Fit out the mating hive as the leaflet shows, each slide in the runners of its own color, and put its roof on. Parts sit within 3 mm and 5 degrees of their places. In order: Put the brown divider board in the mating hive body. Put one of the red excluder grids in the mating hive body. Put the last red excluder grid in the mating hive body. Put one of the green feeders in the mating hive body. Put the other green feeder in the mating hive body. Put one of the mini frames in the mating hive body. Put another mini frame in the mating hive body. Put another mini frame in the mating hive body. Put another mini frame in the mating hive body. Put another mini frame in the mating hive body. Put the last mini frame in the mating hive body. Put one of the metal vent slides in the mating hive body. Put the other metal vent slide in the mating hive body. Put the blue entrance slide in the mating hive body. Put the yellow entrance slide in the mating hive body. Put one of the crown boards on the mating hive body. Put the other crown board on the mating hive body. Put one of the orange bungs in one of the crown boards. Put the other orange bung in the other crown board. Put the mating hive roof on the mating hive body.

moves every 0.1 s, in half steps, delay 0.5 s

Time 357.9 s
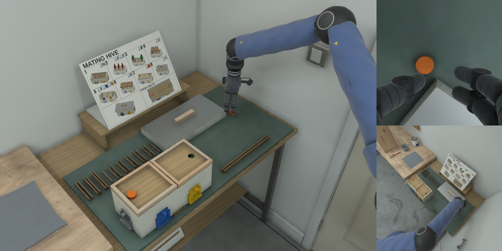C542 R547778599500600499475499403037t500469676i515529678m485529678e611636518

hold
R498502498
R496508496
R494514496
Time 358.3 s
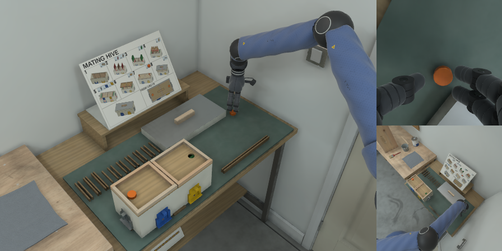C542 R550780602500600500472500404037t500469676i515529678m485529678e612638519

R494520496
R496520496
R500518496
R502514498
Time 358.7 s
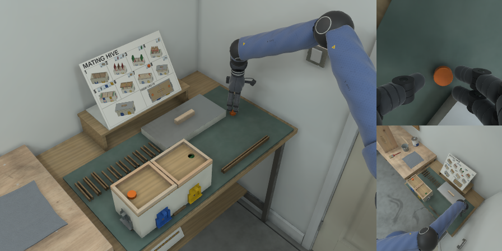C542 R549781602500600500472500404037t500469676i515529678m485529678e612639519

R500508498
R500504498
hold
hold
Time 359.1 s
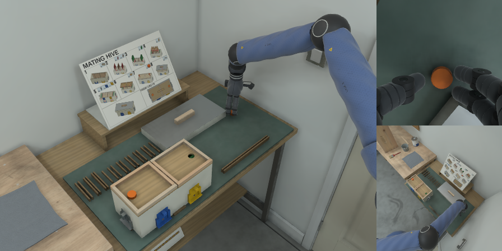C542 R548786602500600500472500404037t500469676i515529678m485529678e610642520

hold
hold
hold
R498498496
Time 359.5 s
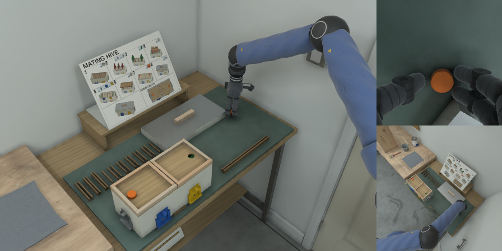C542 R548788602500600500472500404037t500469676i515529678m485529678e610643520

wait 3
Rt500504500i500495500m500495500
hold
Rt500504500i500495500m500495500
Rt500504500i500495500m500495500
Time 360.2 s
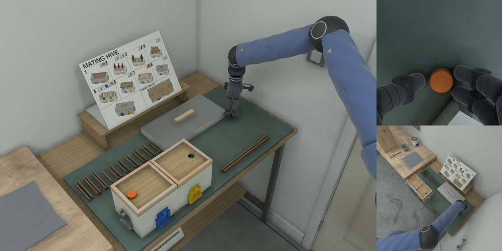C542 R548788601500600500472500404037t500469676i515529678m485529678e610643520

Rt500504500i500495500m500495500
Rt500504500i500495500m500495500
Rt500499500i500500499m500498500
Rt500502499i500498499m500498499
Rt500506498i500496498m500496498
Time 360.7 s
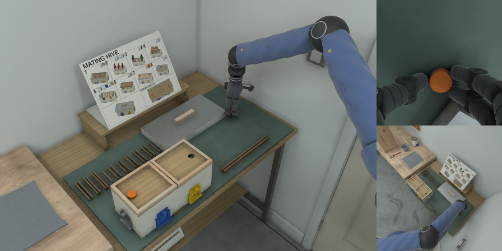C542 R548788601500600500472500404027t500474676i515523678m485523678e610643520

Rt500509497i500494498m500495498
hold
hold
R500492498i500494498
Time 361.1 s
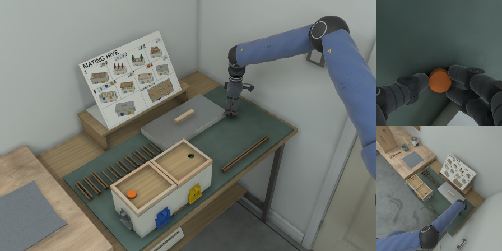C542 R548788601500600500472500404025t500474677i515522678m485521678e610643520

R500488498
R500476496
R498462492
R488450475500496500500
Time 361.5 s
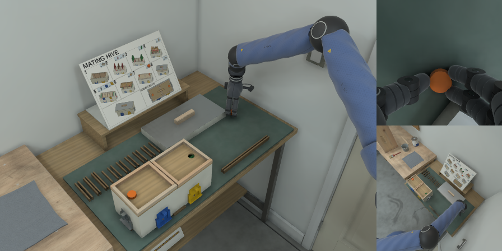C542 R548788601500600500472500404022t500476676i515521678m485520678e610643520

R477446449500490500500
R465448428500484500500
R457456417498482500500
R452462409498480500500
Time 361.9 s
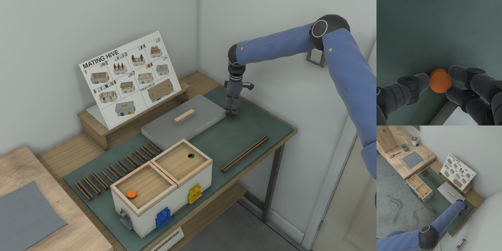C542 R547784601500600500472500404022t500476676i515521678m485520678e611640519

R452464409498480500500
R454464409498480500500
R454462411498480500500
R454462409498480500500
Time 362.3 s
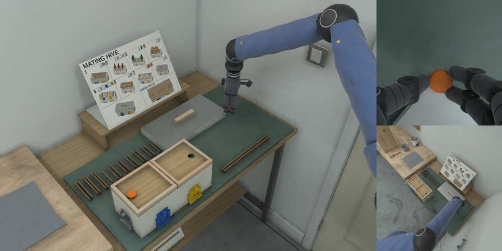C542 R541773587500600500482500402022t500476676i515521678m485519677e613629515

R454464411498480500500
R454464411498480500500
R454464409498482500500e479488487
R454462411498482500500e479488487
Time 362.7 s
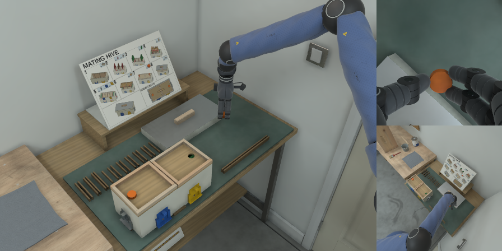C542 R531766568500600500497500400021t500477676i515521678m485519677e612620510

R454462411498480500500e475488488
R454462411498480500500
R454464409498480500500t500505499m500498500
R454464411500480500500i500494499m500499500
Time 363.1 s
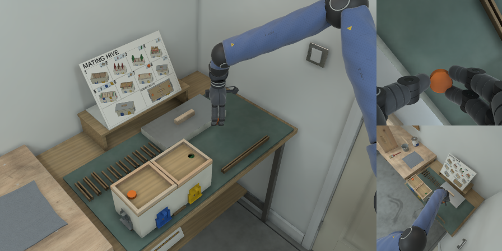C542 R520758546500600500513500401021t500477676i515521678m485519677e611613505

R454464409500480500500t500504499i500495499
R454472409498480500500i500494498
R454486409498480500500i500494498
R457504415498480500500t500505498i500493498
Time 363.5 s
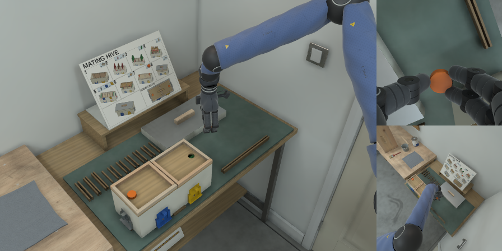C542 R512751530500600500526500404021t500477676i515522678m485519677e607608501

R461522426498484500500t500504499i500494499
R477526447498488500500
R490514475i500494498
hold
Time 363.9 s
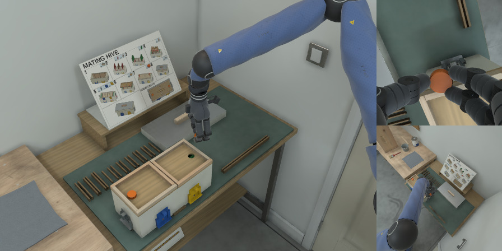C542 R501746508500600501542501409021t500477676i515522678m485519678e601604497

hold
hold
hold
R502498500
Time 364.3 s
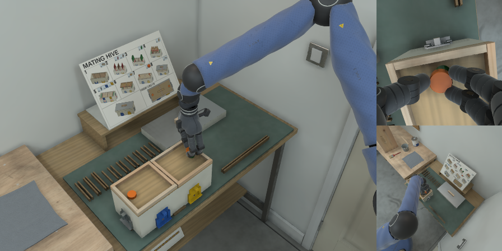C542 R496750499501600500549500413022t500476676i515522678m485519678e594607497

R504498502
hold
hold
hold
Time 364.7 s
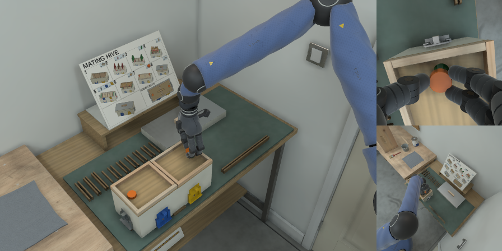C542 R496750499500600500549500413022t500476676i515521678m485519678e595607497

R502498498t500505498
R504500498t500506498
R506502500
R506504500498500502500m500497499
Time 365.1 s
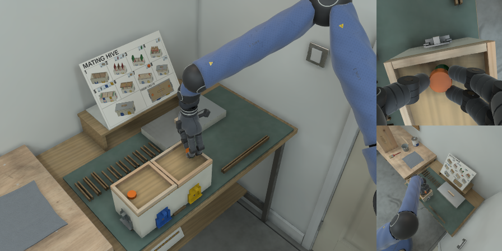C542 R496750499500600500549500413022t500476676i515521678m485520678e595607497

R508506498
R508506499
R506506500i500494498
R504508498
R504506498t500507498
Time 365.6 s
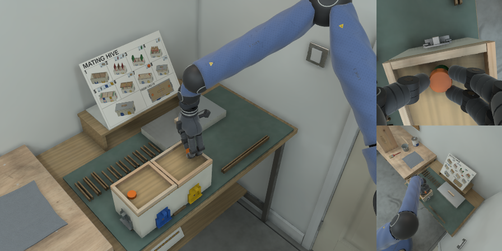C542 R496751499500600500549500413022t500476676i515521678m485520678e595608498

R504502500m500496499
hold
hold
R502498498
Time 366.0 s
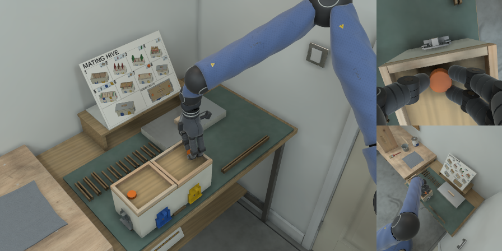C542 R497753499499600499549499413022t500476676i515521678m485520678e595609498

hold
hold
hold
hold
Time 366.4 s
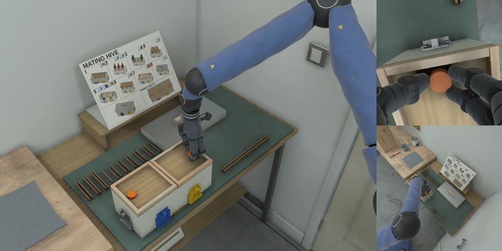C542 R497754499499600499549499413022t500476676i515521678m485520678e595609499

Rt500503499i500497499m500498499
Rt500500501i500499500m500499500
Rt500498500i500502500m500502500
Rt500497500i500503500m500503500
Rt500496500i500504500m500504500
Rt500496500i500504500m500504500
Rt500496500i500504500
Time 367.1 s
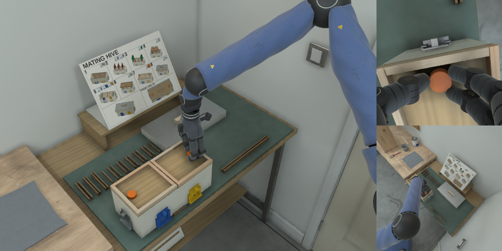C542 R497754499499600499549499413022t500476676i515521678m485520678e595609499

Rt500496500
Ri500503500
hold
R504492498
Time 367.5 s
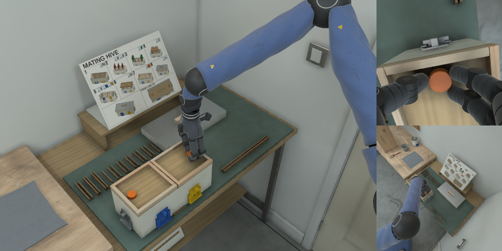C542 R497754499499600499549499413029t500473676i515525678m485524678e595609499

R504482498m500501500
R502464498t500501500m500502500
R502446500t500502500i500499500m500502500
R501446522
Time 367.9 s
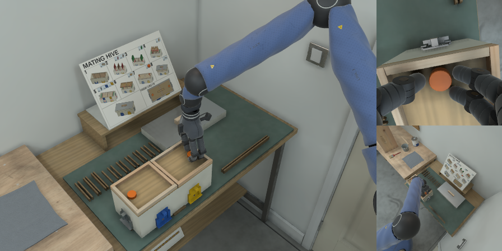C542 R497754499499600499549499413034t500470676i515527678m485525678e595609499

R498460560498496500500
R496480590498492500500
R495496605500490500500
R495506607502490500500
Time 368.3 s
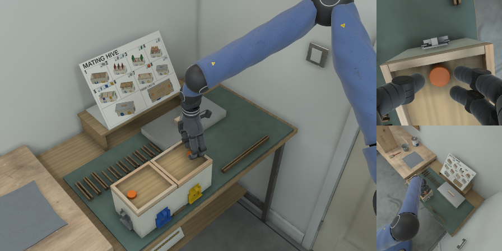C542 R497748499499600499549499413035t500470676i515528678m485527678e597606497

R494516603502490500500
R496526600502492500500
R496534598502492500500
R496540598502492500500
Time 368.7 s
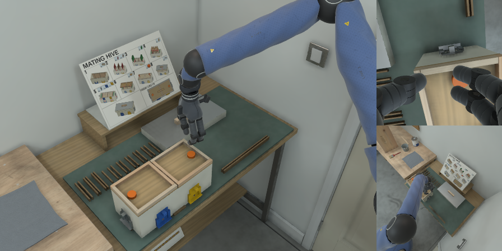C542 R496743516499600498553498415034t500471676i515527678m485527678e597605496

R494542597502492500500
R494540597502492500500
R496540596502492500500
R496540596502490500500
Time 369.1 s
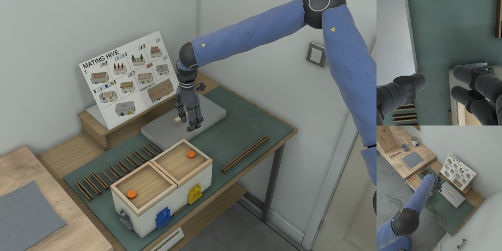C542 R494749538501600497558498419034t500471676i515527678m485527678e589611498

R496542596502490500500
R496544590504492502500
R497546582504494502500
R498534558502496502500
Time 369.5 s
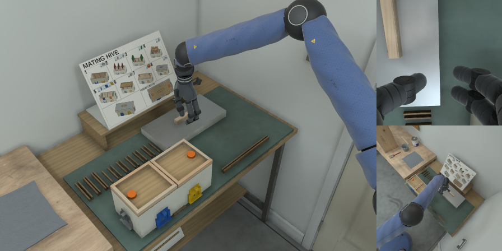C542 R492759559502600497563496423034t500471676i515527678m485527678e579623501

R500516526
hold
hold
hold
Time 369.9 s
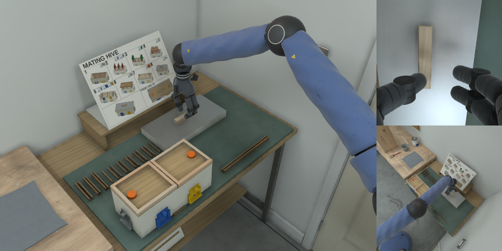C542 R490769579502600497568496427034t500471676i515527678m485527678e569638503

hold
hold
R502500500
hold
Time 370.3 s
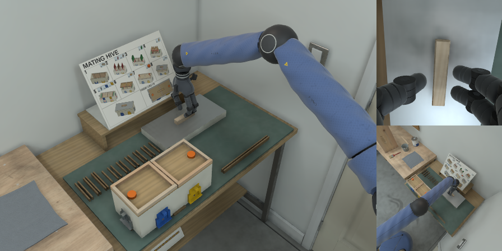C542 R490771582502600498568497427034t500471676i515527678m485527678e567641504

hold
hold
R502502496
R502512496
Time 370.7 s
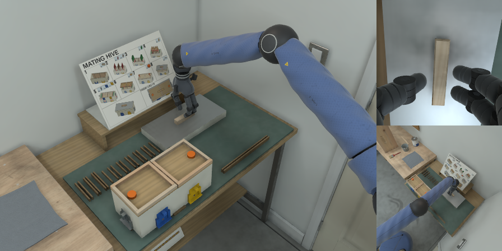C542 R490772583502600498568497427034t500471676i515527678m485527678e567642504

R504520494502498498500
R504522496
R502518496500500500500
R504514498
R504510498
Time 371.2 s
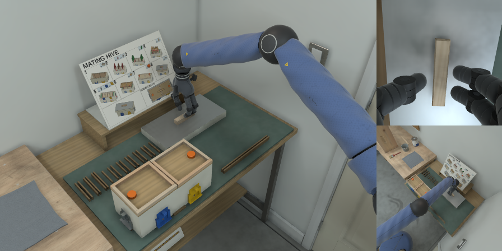C542 R489773582502600498568497427034t500471676i515527678m485527678e567643504

R504508498
hold
hold
hold
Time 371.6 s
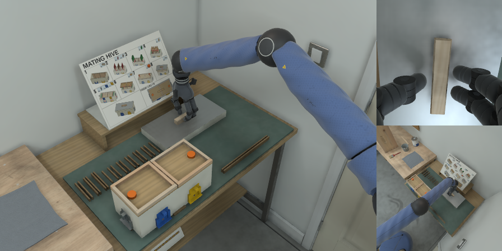C542 R489778582503600498569497427034t500471676i515527678m485527678e566645505

hold
hold
R504494498
R506492498
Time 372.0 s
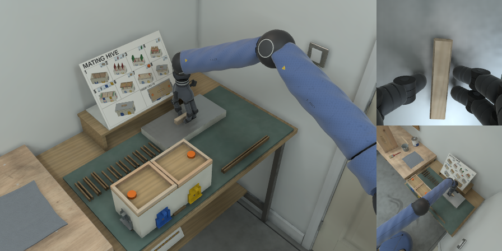C542 R490780582503600498569497427034t500471676i515527678m485527678e566646505

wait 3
Rt500504500i500496500m500495500
hold
Rt500504500i500496500m500495500
Rt500504500i500496500m500495500
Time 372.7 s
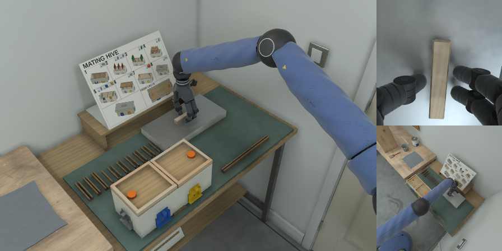C542 R490779582503600498569497427034t500471676i515527678m485527678e566646505

Rt500504500i500496500m500495500
Rt500504500i500496500m500495500
Rt500499500i500496500m500495500
Ri500496500m500500499
Rt500507498i500496499m500494498
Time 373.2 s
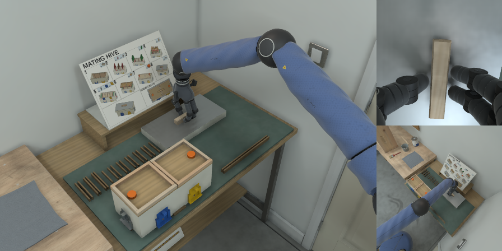C542 R490779582503600498569497427025t500475676i515523678m485522678e566646505

Rt500516494i500490496m500488495
Rt500524490i500483493m500481493
hold
hold
Rt500521491
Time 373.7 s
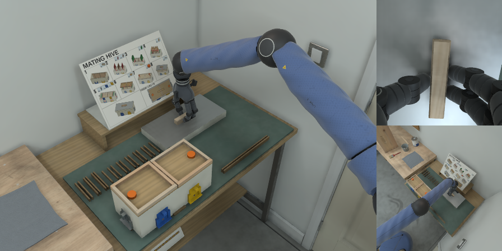C542 R490779582503600498569497427020t500477676i515519678m485519678e566646505

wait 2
R502494498
R502488498
R502474498
R504452496
R503430486
R498410472
R493406454
R490410438
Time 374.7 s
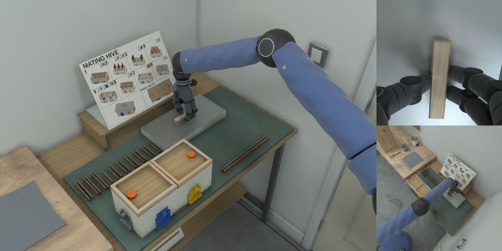C542 R490778582503600498569497427016t500480676i515518678m485518678e566645505

R491416426
R489416423
R489416421
R487420419
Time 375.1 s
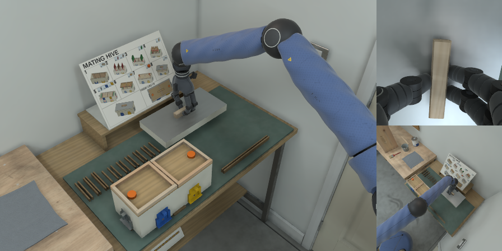C542 R489762576502600499569497427016t500480676i515518678m485518678e570632501

R487430415
R486446407
R484466399
R483482393
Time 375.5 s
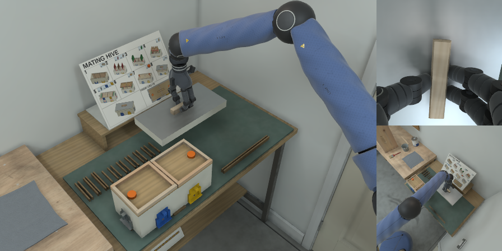C542 R486746560502600499569498427016t500480676i515518678m485518678e575616494

R481492391
R483494391
R483492391
R483492391
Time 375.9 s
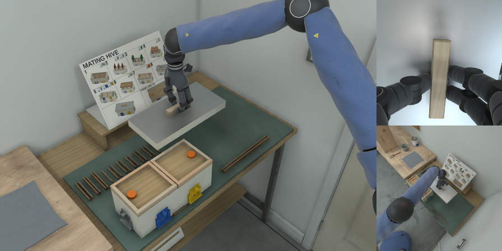C542 R483735541502600499569498427016t500480676i515518678m485518678e579606488

R483494389
R483494389
R483494391
R483494391
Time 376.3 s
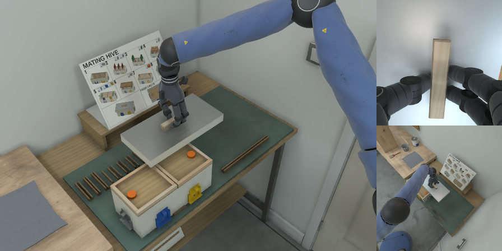C542 R479735517502600499569498427016t500480676i515518678m485518678e580602486

R483502397
R486516411e463516492
R492520434e468518496
R496510468
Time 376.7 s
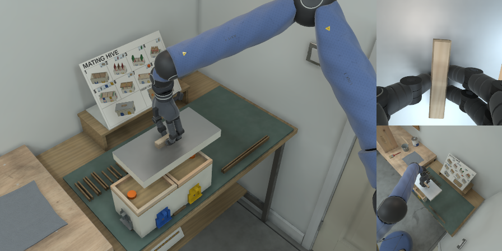C542 R475735494503600499569498428016t500480676i515518678m485518678e578600483

hold
hold
hold
hold
